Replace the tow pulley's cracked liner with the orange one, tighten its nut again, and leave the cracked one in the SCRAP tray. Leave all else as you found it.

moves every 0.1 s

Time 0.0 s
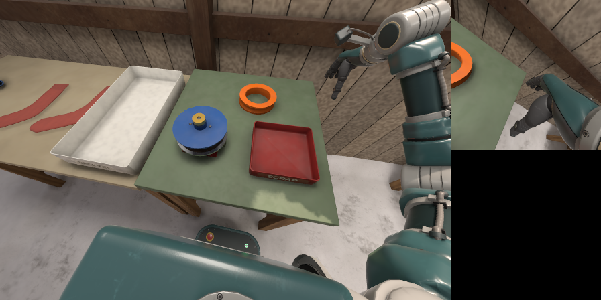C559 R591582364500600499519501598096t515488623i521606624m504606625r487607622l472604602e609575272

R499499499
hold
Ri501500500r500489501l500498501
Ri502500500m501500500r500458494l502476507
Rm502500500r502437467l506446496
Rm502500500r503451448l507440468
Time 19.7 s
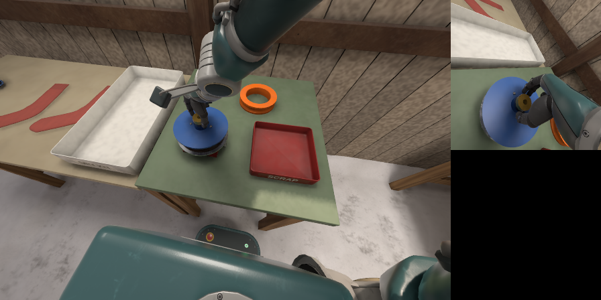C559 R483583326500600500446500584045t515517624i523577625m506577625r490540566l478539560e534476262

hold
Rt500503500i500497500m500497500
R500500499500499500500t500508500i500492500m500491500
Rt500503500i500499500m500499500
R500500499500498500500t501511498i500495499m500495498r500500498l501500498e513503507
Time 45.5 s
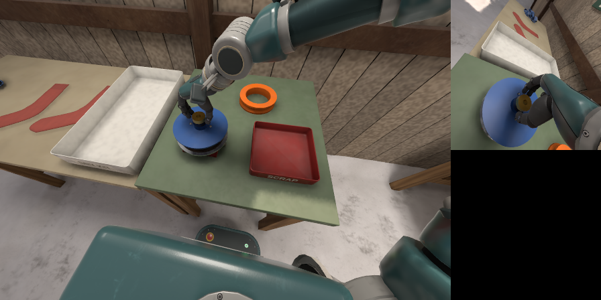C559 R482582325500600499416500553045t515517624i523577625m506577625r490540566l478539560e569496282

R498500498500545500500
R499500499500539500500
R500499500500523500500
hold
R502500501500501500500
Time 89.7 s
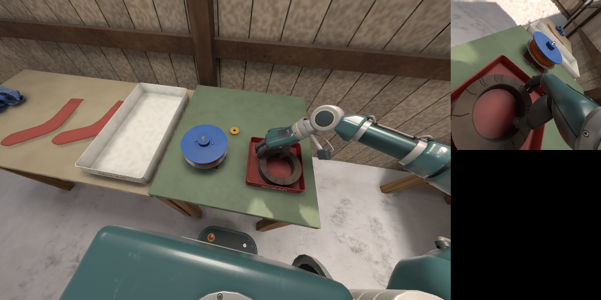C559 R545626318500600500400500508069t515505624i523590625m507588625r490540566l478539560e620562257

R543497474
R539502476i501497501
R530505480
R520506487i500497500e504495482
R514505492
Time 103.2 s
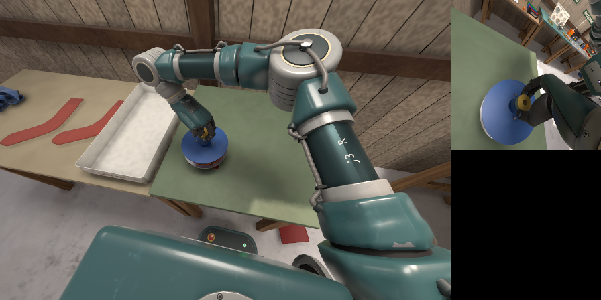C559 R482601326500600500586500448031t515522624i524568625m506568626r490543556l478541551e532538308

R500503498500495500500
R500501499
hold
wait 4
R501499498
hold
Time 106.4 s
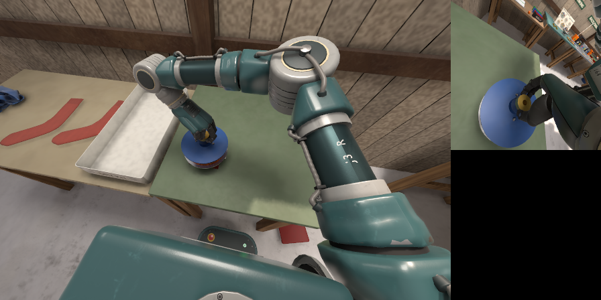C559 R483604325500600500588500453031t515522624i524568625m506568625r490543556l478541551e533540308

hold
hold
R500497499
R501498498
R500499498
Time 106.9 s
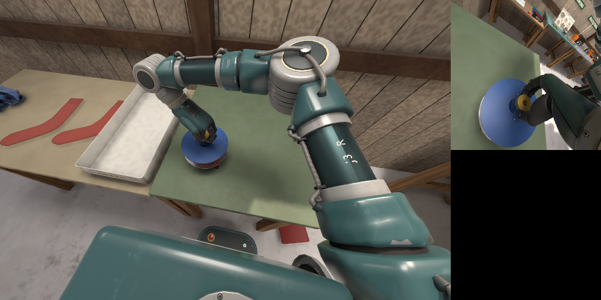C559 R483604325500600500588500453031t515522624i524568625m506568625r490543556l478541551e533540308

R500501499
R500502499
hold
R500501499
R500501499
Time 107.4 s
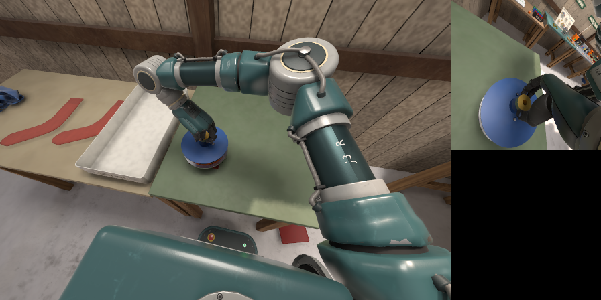C559 R483604325500600499588500453031t515522624i524568625m506568625r490543556l478541551e533541308

hold
R501501498
R501501499
R500502499
Rt502525493m500490497r500501500
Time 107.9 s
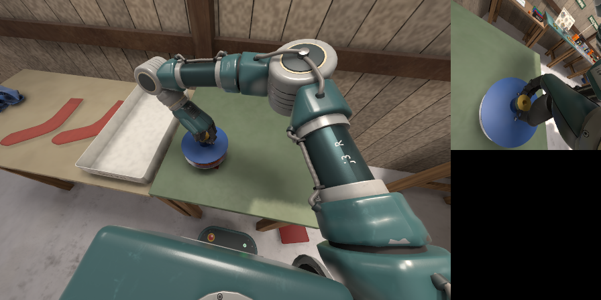C559 R483605325500600500588500453031t515522624i524567625m506567625r490543556l478541551e533541308

R500502499
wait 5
R500499499
hold
R500500499
hold
hold
R500500499500502500500
R501501498501506500500
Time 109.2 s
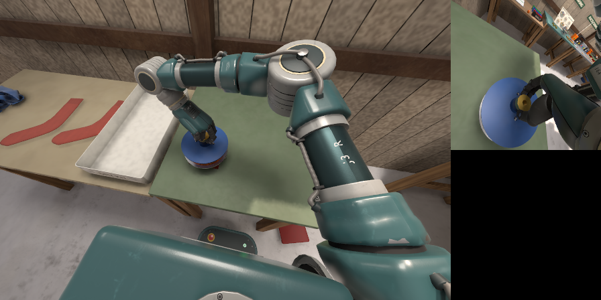C559 R483605326500600499587500451031t514522624i524567625m506568626r490543556l478541551e533542308

R501501498501515500500t502523494m500491497
R501501498500524500500
R500501498499538500500
R500501498500549501500
R500502498500554501500t503524493e528513502
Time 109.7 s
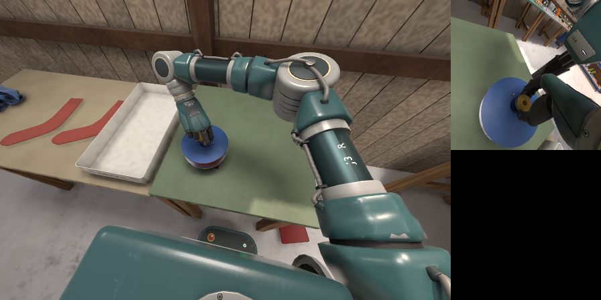C559 R483605325500600500553500415031t514522624i524567625m506568625r490543556l478541551e537546309

R500501498500555501500
R499501498499556500500
R500501498499556500500t504526493m500490497e547516497
R499501499500556501500
R499501499500556501500e552505490
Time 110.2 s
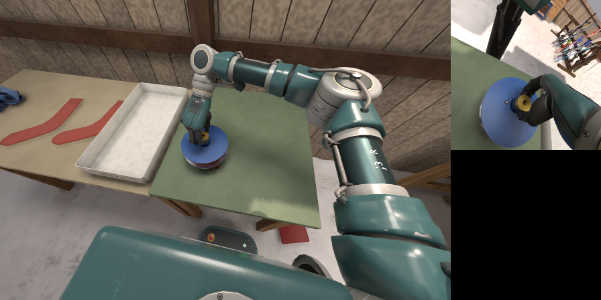C559 R482605325500600500451500413031t514522624i524567625m506568626r490543556l478541551e558552308

R499501499500556501500
R500501500500555501500e546491485
R500501500500554501500
R499501500500553501500t505524493e531469484
R499501500500547501500
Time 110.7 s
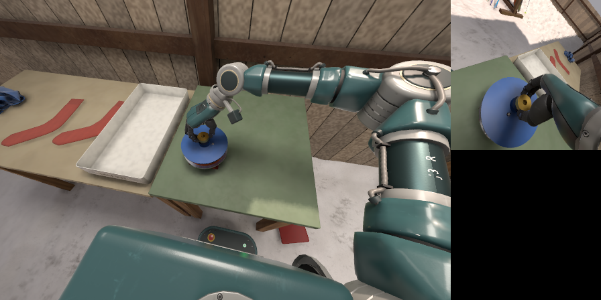C559 R481606325500600500401500489031t514523624i524568625m506569626r490543556l478541551e578545301

R499500500500539501500
R499500500500534500500
R499500499500532500500
R499501498499531500500
R499501498499530500500e495488499
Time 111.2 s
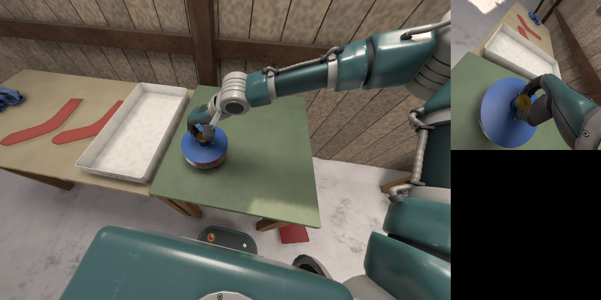C559 R482606326501600500411501546031t515523624i524568625m506569626r490543556l478541551e577523297

R499501498499531500500e503518505
R500501499500538500500e502537511
R500501499500547500500
R500501500500553501500
R499501500500555500500e460504516
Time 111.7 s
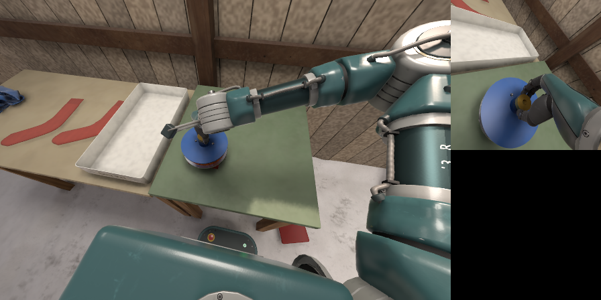C559 R482606326500600500458500591031t515523624i524568625m506568626r490543556l478541551e573533302

R500501500499556500500
R500501500499556500500e451505514
R500502500499556500500
R500502500499556499500e460534512
R501502500499556499500
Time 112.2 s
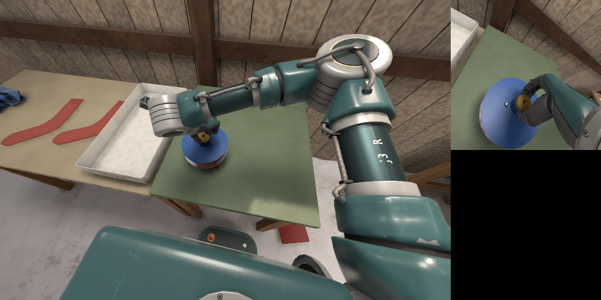C559 R483606327499600501552500586031t515522624i524567625m506568626r490543556l478541551e551540309

R501502499498556500500t505526493i498487496m500490496e466526504
R501502498499556500500e468501500
R501501498499555500500e471492499
R500501498499542500500e481488498
R499502498498525500500e480466493
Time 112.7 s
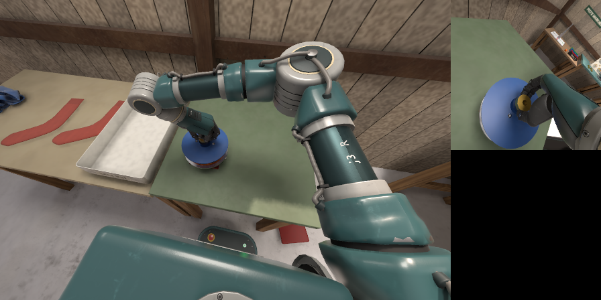C559 R483606326500600501599500512031t515522624i524567625m506567625r490543556l478541551e536542309

R500501498499515500500e476446486
R500500499499511501500e479456487
R500500500499507501500
R500501500
hold
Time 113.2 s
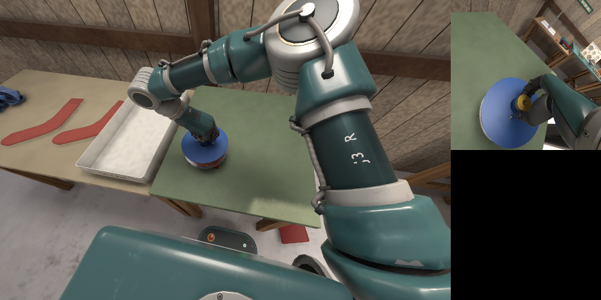C559 R483606326500600500600500495031t515522624i524567625m507568625r490543556l478541551e529526305

hold
R500501499500498500500t502515497i499493498m500495498
R499500499500495500500t500501500i500499500m500499500e503505502
R499500499499487500500t500499500i500501500m500501500e509510504
R499500499499476500500t500499500i500501500m500501500e516517507
R499500498500462500500t500498500i500502500m500502500e525524509
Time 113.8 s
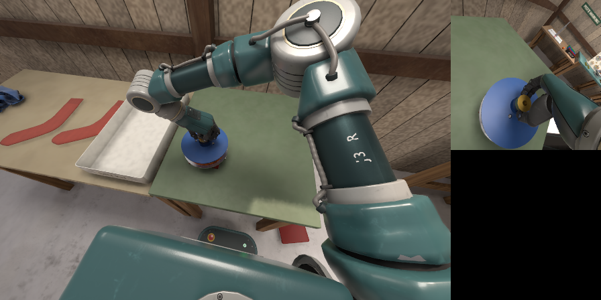C559 R483606326501600500599499513035t515520624i524569625m506570625r490543556l478541551e532530306

R498500498500451500500t500498500i500502500m500502500e534534510
R499500498500446500500t500495500i500507500m500507500r500499502l500499502e539533507
R500499499501446500500t500497500i499507500m500506500r500498506l501498505e542525503
R500499499501446500500t500499500i500504500r500499504l500499504
R500499499501446500500i500501500r500497504
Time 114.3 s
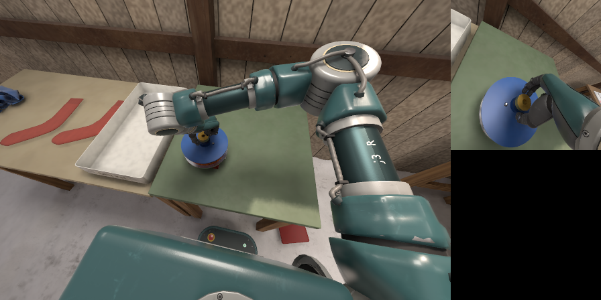C559 R482606326500600499550500587046t515516624i524577625m506577625r490542560l478540555e551542309

R500499499501445500500r500498504l500500502
R500499499501445500500e552495487
R500500499500445500500
R500500499500446500500r500500502l500500502e546497482
R500500500500450500500
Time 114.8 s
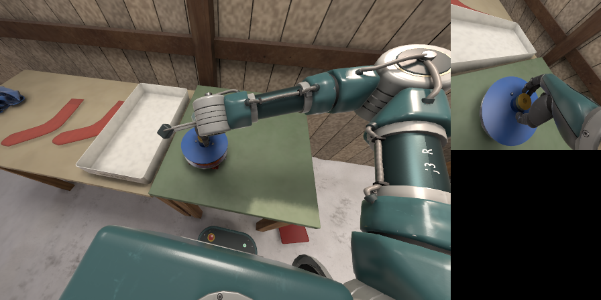C559 R482606325501600500465501594046t515516624i524577625m506577625r490539564l478540557e575540302

R500499500500454500500r500501501
R499499501500458501500l501500501
R498499501500461501500
R498499501500464501500
R499500501500464500500e502522502
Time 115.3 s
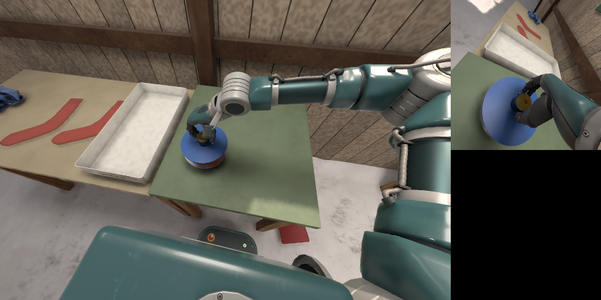C559 R482605325500600500409501542046t515516624i524577625m506577625r490540566l479539559e583540298

R499500501501462500500e498541505
R500501500501460500500
R500501499500455500500
R499500499500449499500
R497500499500445499500
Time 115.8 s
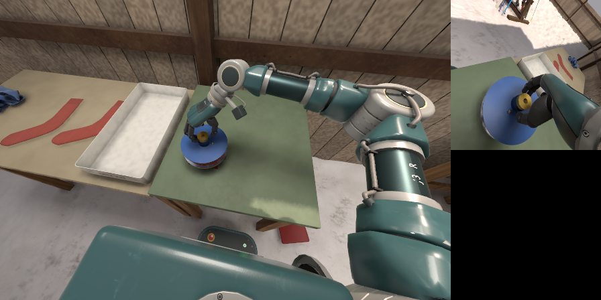C559 R482605325500600500404500472046t515516624i524577625m506577625r490540566l479540559e576557302

R497500499501445500500e453507517
R498500499501445500500
R499500499501445499500
R499500499501444499500e447487510
R499500499501444499500e450478507
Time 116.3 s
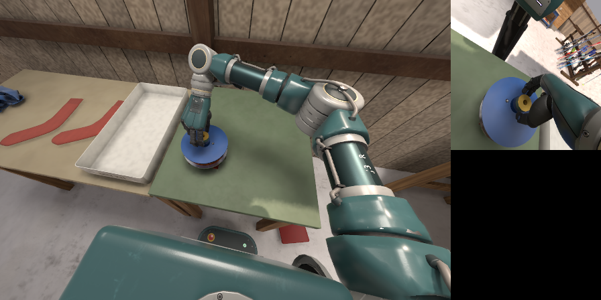C559 R482606325499600499479499402046t515516624i524577625m506577625r490540566l479540559e553558309

R499500499502445499500
R499501499501445498500e460486500
R500499500502445498500e465476499
R500499500502445499500e474469497
R500499499501454499500
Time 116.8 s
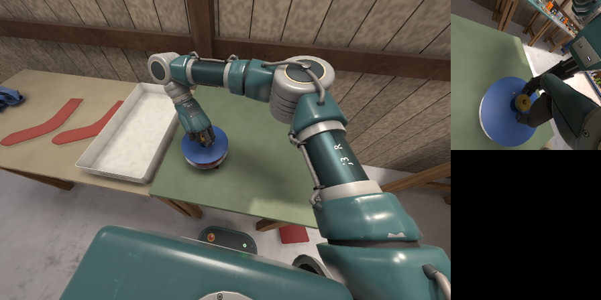C559 R482606325500600500562500421046t515516624i524577625m506577625r490540566l479540559e535546309

R500500499500468499500e491486497
R500500500500482500500
hold
hold
hold
Rt500504500i500496500m500496500
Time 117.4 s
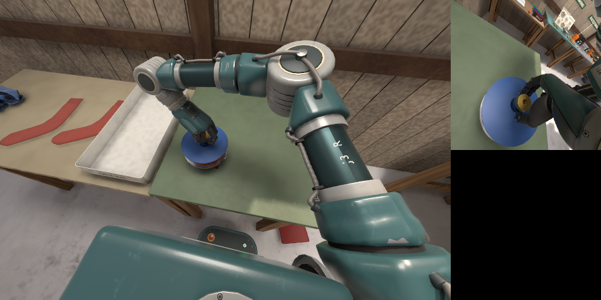C559 R482605326500600500588500453046t515516624i524577625m506577625r490540566l479540559e532542308

R500500500501501500500t500510500i500490500m500490500
R500500500500502500500t500504500i500498500m500498500
R500500500500503500500t501512498i499495499m500495498r500500498l500500499
R500500499500506500500t502519495i499492498m500491497r500500497l500500497
R500500499500513500500t503524493i499488497m499488496
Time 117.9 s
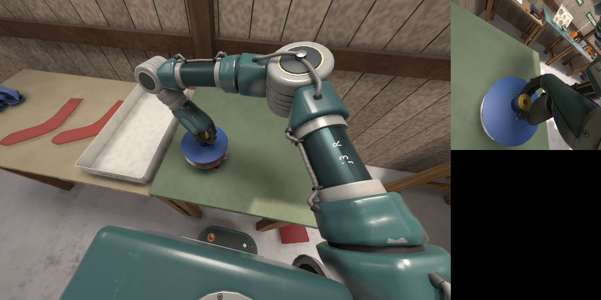C559 R482605326500600500586500449032t515524624i524571625m507571625r490540564l479540558e532542308

R500499499500530500500r500500497l501500498
R500500498500546500500t502524493i498487497m499486496r500500497l501501498
R500500498500555500500t502523493l501501498
R500500498500556501500r500500497l500500498
R500500499500556501500m500487496l500500498e539509500
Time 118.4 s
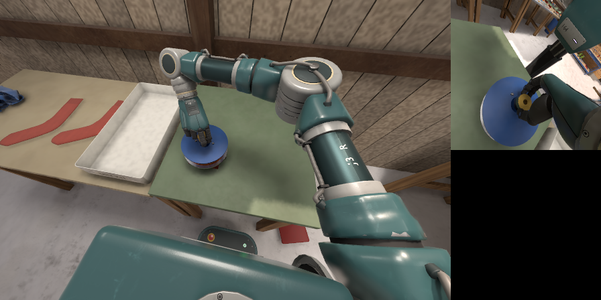C559 R482606326500600500526500404031t516525624i524570625m506570625r490540560l479540554e541549309

R500499499500556501500t501524493r500501497l500500498
R500500499500556500500e550502496
R500500499499556500500l500501498
R500499500500556500500r499501499e550494488
R499499500500556501500
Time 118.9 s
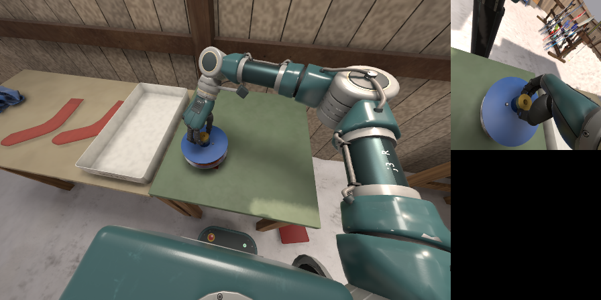C559 R482606325501600500434500425031t515525624i524570625m506571625r490541557l479541551e565550306

R499499500501556501500e544482483
R499499500500555501500r500501499e534470483
R499499500500549501500
R499499500500541501500
R499499500501536500500e494449489
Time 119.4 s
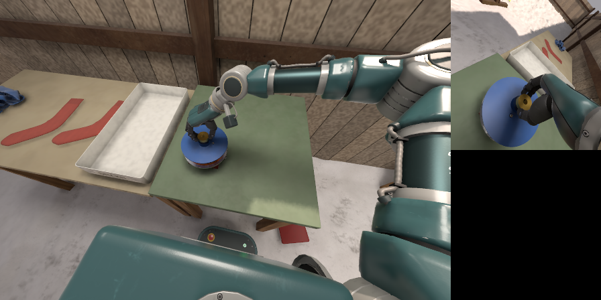C559 R482606325500600499400500505031t515525624i524570625m506571626r490542556l478541551e580535299

R498499500501532500500
R499499500500528500500
R499499499500525500500e482468494
R499499499499524500500e496494499
R500500499499528500500e508520506
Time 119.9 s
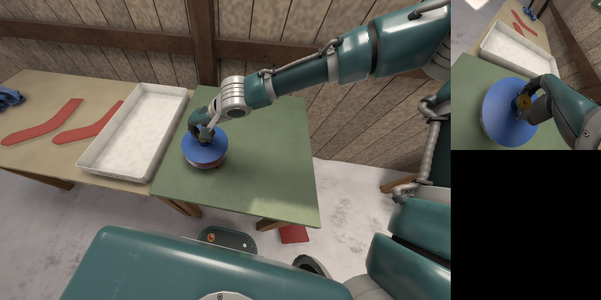C559 R483606325500600500412500548030t515525624i524570625m506571626r490542556l478541551e573516295

R500500499500537500500e506530511
R500499500500546500500
R500499499500552500500
R500500499500555500500e459501514
R500500499500557500500
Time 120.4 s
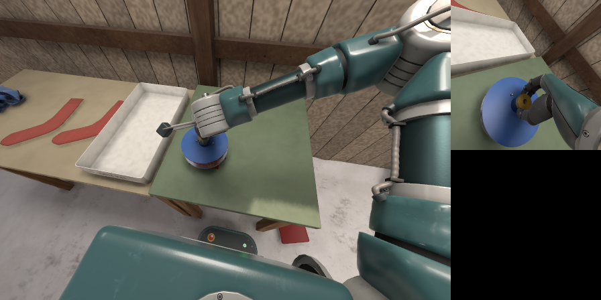C559 R482606325499600499477500597030t516525624i524570625m506571626r490542556l478541551e565524302

R500500500500557500500t500523493r500501500
R500500500500557499500e458530516
R500500500499556499500e468558518
R502500500499556500500e473561514
R502500499499556500500e470536506
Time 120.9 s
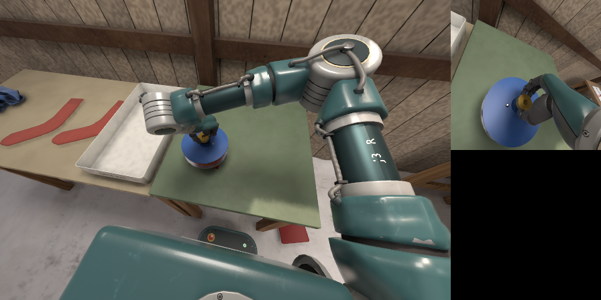C559 R482606326499600500570501572031t514524624i524569625m506570625r490543556l478541551e546542309

R502500498500556499500e469505500
R501500498500553499500e472492498
R501500497500539499500e482486497
R500500497499522500500e480462492
R500500497500514501500e477446486
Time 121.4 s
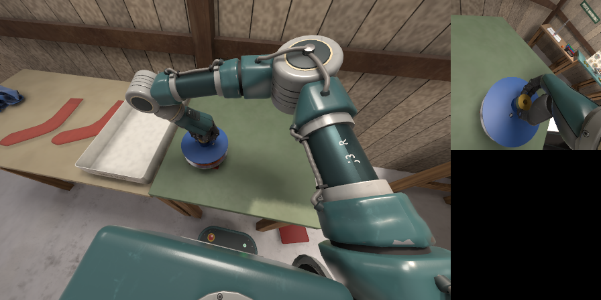C559 R482606325500600500600500504030t515524624i524569625m506570625r490543556l478541551e533537307

R500499498501509501500e482458487
R500499498500504501500
hold
hold
R500500499500500500500
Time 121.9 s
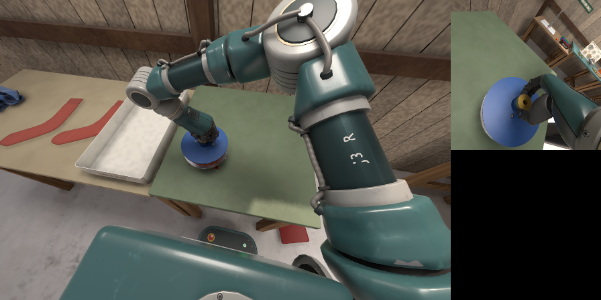C559 R482606326500600500600500494031t515524624i524569625m506570625r490543556l478541551e528526304

hold
hold
hold
R500500498500497500500t500520494i498491498m500490496e503503501
R500500497500494500500t500508499i499497500m500496499e505507503
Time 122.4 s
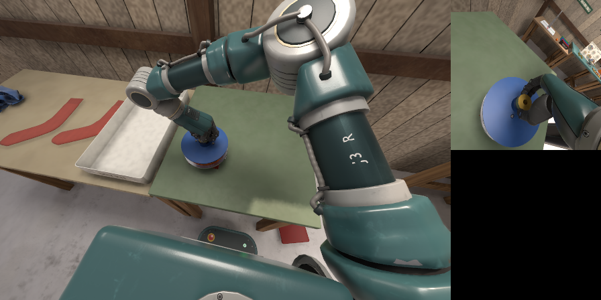C559 R482606326500600500600500496031t515524624i524570625m506570625r490543556l478541551e528527304

R500500497500485500500t500499500i500501500m500501500e510511505
R500500497500475500500t499499500m500501500e516514506
R501501498500461500500t498498500i500501500m500502500e526524509
R501500499500450500500t499498500i500501500m500502500e536534510
R501500500500445500500t499495500i500504500m500505500r500499501l500500501e540532507
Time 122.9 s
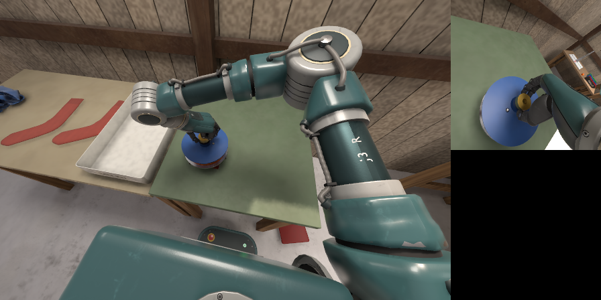C559 R482606325500600499584500554037t515521625i524573626m506573626r490543556l478541551e539537308

R501500500501445500500t500495500i500506500r500498503l500499503e541523502
R500499499501446500500i500504500r500499503
R500499498501446500500i500501500r500499506l501498505
R500499498501445500500r500499505l500500504
R500500499501445500500r500500504l500500503e552495487
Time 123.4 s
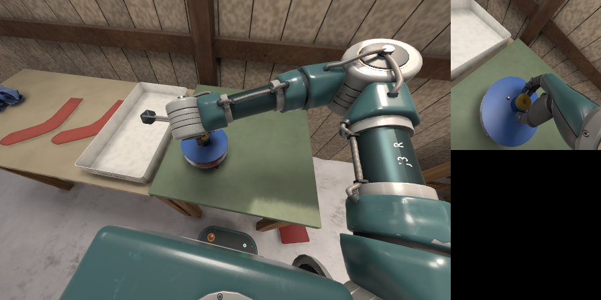C559 R482605325500600500513500599046t515517625i524577626m506577626r490541563l479540556e561540307

R500500499500445500500r500500502l500500502
R500499499500446500500r500500502e545499483
R500500500500449500500l500500501
R499500501500453501500r500499501l501500501e528496486
R498500501500458501500
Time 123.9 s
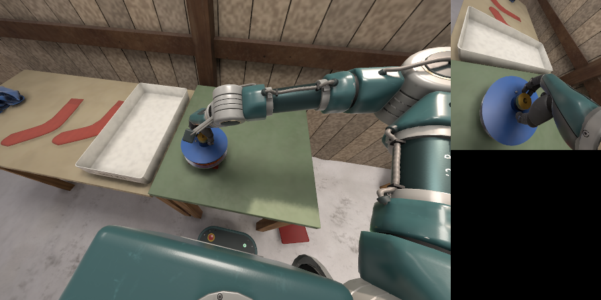C559 R482606325501600500423500564046t515517625i524577626m506577626r490540566l479540559e580540300

R498499501500462501500
R499499501500464500500
R499499501500464500500e502524502
R499500500500462500500e501544504
R500501499500460500500
